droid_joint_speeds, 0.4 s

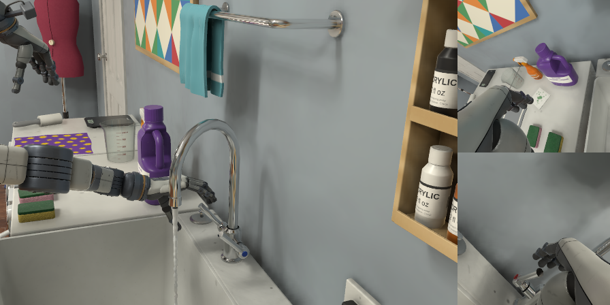R joints 73 44 -100 61 7 -58 97, 630 -441 959, 31 -50 -81, 69 -46 55, 85, tips 15 -4 124, 21 99 126, 5 92 125, -13 99 122, -27 96 106. L joints 109 -7 -69 56 62 -98 57, 522 -89 1252, 0 0 -100, -100 0 0, 96, tips 15 12 123, 21 -106 124, 4 -106 125, -13 -107 122, -28 -104 102. Torso joints 640. Camera -323 -937 1463, 87 37 -31, 40 -92 3

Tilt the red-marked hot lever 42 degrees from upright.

[0.19, 0.31, 0.09, 0.77, 0.08, -0.47, -0.20, 0.00, 0.000, -0.003, 0.000, 0.000, 0.005, -0.002, -0.001, 0.019, 0.000, 0.000, 0.003, 0.000, -0.001, 0.006, -0.003, 0.00, 0.00, 0.00, 0.00, 0.00, 0.00, 0.00, 0.00, 0.000, 0.000, 0.000, 0.000, 0.000, 0.000, 0.000, 0.000, 0.000, 0.000, 0.000, 0.000, 0.000, 0.000, 0.000, 0.000]
